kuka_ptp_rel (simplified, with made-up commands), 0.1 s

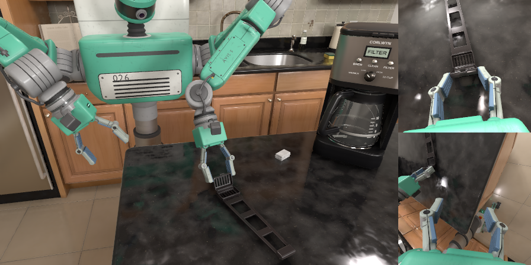R joints 134 25 44 98 -24 -44 32, 520 -90 132, 3 51 -86, 1 -86 -51, 81. L joints 131 17 40 115 -105 -52 113, 551 178 37, 55 14 -82, 25 -97 0, 53. Torso joints 282. Base. Camera 1083 7 460, -86 19 -47, 21 98 0

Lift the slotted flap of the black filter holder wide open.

R: PTP_REL {A1 0.53, A2 0.13, A3 -0.30, A4 0.33, A5 -0.14, A6 -0.22, A7 0.13}
R: GRIP(81.8)
L: PTP_REL {A1 -0.47, A2 -0.66, A3 -0.25, A4 -2.18, A5 2.42, A6 -1.39, A7 1.16}
L: GRIP(49.6)
